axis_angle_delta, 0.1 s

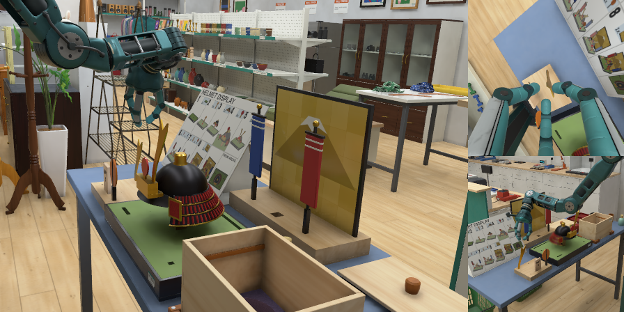R 515 198 975, 2 29 -96, 39 -88 -26, 25, tips 0 -21 153, 18 11 153, -18 10 152. Base. Camera 46 -951 1208, 54 80 -26, 83 -55 5

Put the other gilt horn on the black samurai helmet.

position: -0.8 -0.3 -2.5; rotation: 0.86 -0.30 0.41 4.3; gripper: 2.5; index: 0.0 0.0 0.0; middle: 0.0 0.0 0.0
